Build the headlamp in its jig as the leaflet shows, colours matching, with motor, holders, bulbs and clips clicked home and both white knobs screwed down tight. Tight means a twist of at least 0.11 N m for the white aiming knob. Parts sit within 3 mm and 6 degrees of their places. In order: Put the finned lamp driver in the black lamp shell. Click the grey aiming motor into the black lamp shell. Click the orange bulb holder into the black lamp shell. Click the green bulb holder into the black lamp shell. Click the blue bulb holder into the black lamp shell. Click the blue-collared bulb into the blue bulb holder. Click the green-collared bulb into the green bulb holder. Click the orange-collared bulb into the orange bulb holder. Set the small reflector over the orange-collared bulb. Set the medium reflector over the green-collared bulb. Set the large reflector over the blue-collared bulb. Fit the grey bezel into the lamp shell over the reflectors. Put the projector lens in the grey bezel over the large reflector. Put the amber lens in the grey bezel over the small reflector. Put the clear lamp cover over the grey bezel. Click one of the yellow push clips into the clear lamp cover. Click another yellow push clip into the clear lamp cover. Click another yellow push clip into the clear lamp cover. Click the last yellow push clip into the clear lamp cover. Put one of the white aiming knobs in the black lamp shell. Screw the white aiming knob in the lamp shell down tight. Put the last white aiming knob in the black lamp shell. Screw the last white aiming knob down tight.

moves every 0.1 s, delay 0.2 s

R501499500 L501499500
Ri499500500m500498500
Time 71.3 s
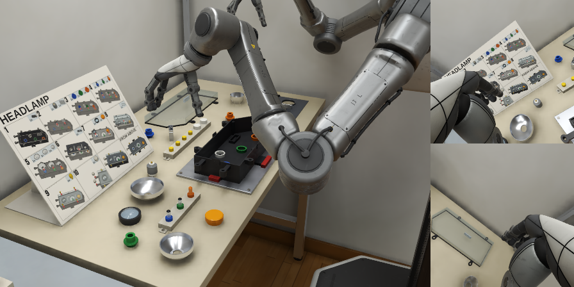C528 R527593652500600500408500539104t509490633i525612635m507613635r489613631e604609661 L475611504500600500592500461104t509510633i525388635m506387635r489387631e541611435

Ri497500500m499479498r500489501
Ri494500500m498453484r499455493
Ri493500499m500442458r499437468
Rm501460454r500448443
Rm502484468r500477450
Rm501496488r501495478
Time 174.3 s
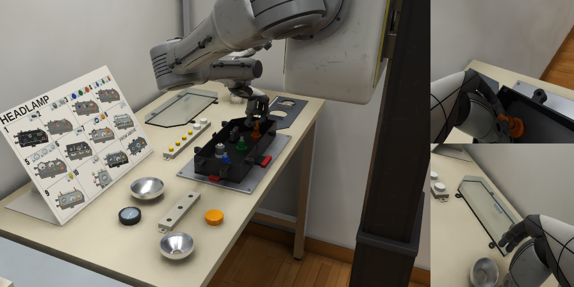C528 R520654665500600500400500500071t512508634i526594636m507594636r489544571e595549620 L531660580500600500422500437000t518461622i519439624m507452569r489455562e477581490

Lt501495498i500504499
L500500499t501493497i501506497m500500501
L500503499t502486494i503514493r500500501
L501506498t503478490i505522487r499500500
L501508498t503477489i504523485m500500499r500499499
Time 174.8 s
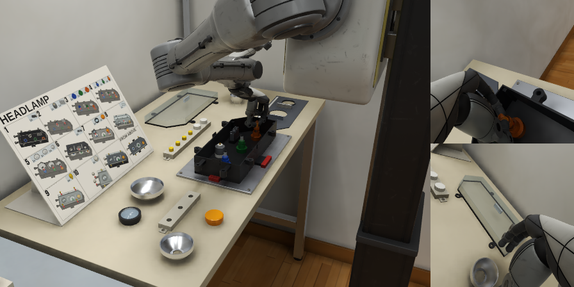C528 R520654665500600500400500500071t512508634i526594636m507594636r489544571e595549620 L531660580500600500422500437000t518460621i519439624m507452570r489455562e478581490

L501508498t503476488i503523485r500499498
L500510498t503475488i504521487m500500498
L500512498t503475489i504521488
L500512498t503475490i505522487r500500499
Lt503475490i504521488
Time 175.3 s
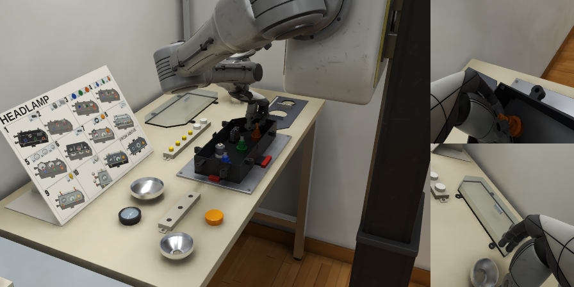C528 R520654665500600500400500500071t512508634i526594636m507594636r489544571e595549620 L531662580500600501422500437000t518461621i520441622m507452569r489454561e479582490

Lt503475490
Lt503475490
L499507498t502474490
L499504497t502474491
L500501497t503474490
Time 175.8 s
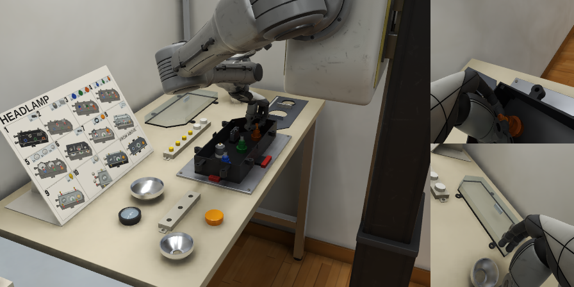C528 R520654665500600500400500500071t512508634i526594636m507594636r489544571e595549620 L531663581500600500422500437000t518462620i520442621m507452568r489454560e480582490

L500499498t503475490
L500499498t503475489i505521487
Lt503475489
Lt503475489i505522486
Lt503475489
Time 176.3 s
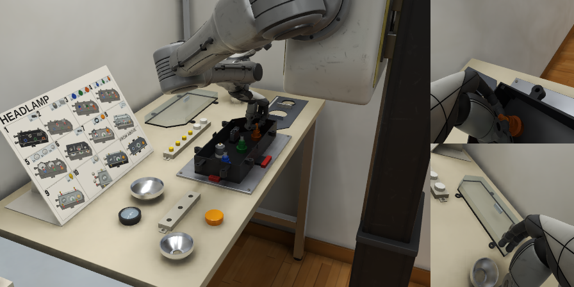C528 R520654665500600500400500500071t512508634i526594636m507594636r489544571e595549620 L531662580500600500422500437000t518460621i519441622m507452568r489454560e479582490

Lt502477490i504520488
Lt501483494i503515492m500499499r500499499
L500499498t501488496i502510495
L500497498t500492498i501507497
L500496498t501494498i501506498
L501494499t500496499i500505498r500501501
L501493499i500504498m500501502r500501502
L501493498t500497499i500503498m500501503r500501503
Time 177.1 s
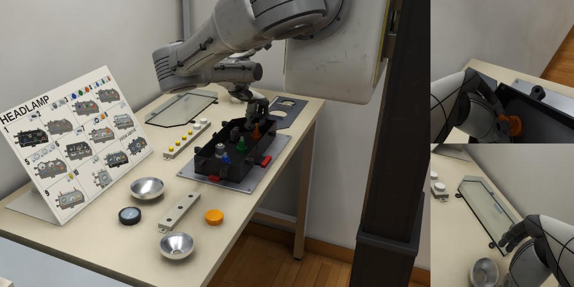C528 R520654665500600500400500500071t512508634i526594636m507594636r489544571e595549621 L531662580500600500422500437000t518461622i519440624m507451567r489453559e478582490

Lt500497499m500501504r500501503
Lt500498499i501502499m500501504r500501504
Lm500501504r500501503
R500500498 L501499498t500499499i500502499m500500502
R500506497 L501500498t500499500i500501500m500500499r500500499
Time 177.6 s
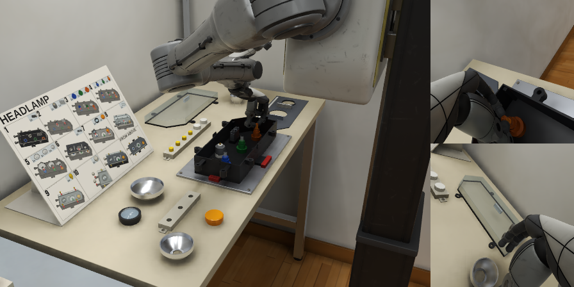C528 R520654665500600500400500500071t512508634i526594636m507594636r489544571e595549620 L531660580500600500422500437000t518461623i519439624m507453573r489455565e477581490

R501514497 Lt500500501i499500500m500500498r500499498
R501521497 L501500498t500501500i500499500m500500498
R500523497i500499500m500498500 Li500499500
R500520497t501503500i500496500m500495500 Lt500501499i500498499
R501515498t501507500i500492500m500491500 L500498499t500503500i500497500
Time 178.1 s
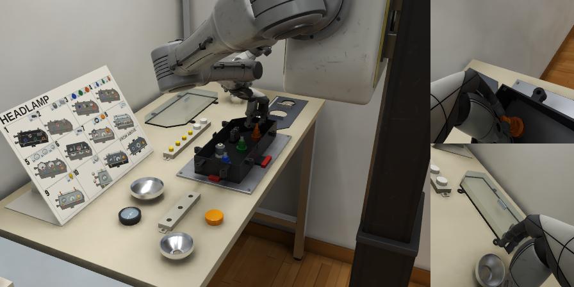C528 R520661664500600500400500500071t512508634i526594636m507594636r489544571e594553620 L531660580500600500422500437001t517463623i519438624m507453571r489454563e478581490

R501507498t502510500i500490500m500490500 L500493498t499506500i499493500m500500503r500501502
Rt502509500i500490500m500495500 L500486498i499493500m500500506r500502505
Rt501503500i500495500m500495500 L500480498m500500506r500501505e493488504
Rt500499500i500499500m500499500 L500477498m499500505r500501505
Rt500504499i500498499m500497499 L500479499m499500503
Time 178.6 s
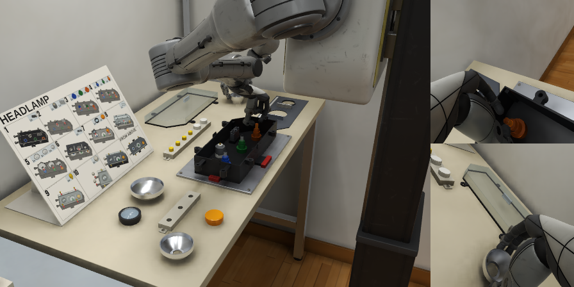C528 R520666664500600500400500500052t513516634i526583636m507584636r489544571e592560619 L531656580500600500422500437011t516469623i518430624m507453576r489456568e475579490

Rt501510498i499496499m500496498r500500497 L501484499r500501502
Rt501512498i499495499m500495498 L501490498m500500501
Rt500511499m500495499r500500497 Lm500500501r500500501
Rt501512499i500493499m500493499r500500497
Rt500511499r500500497
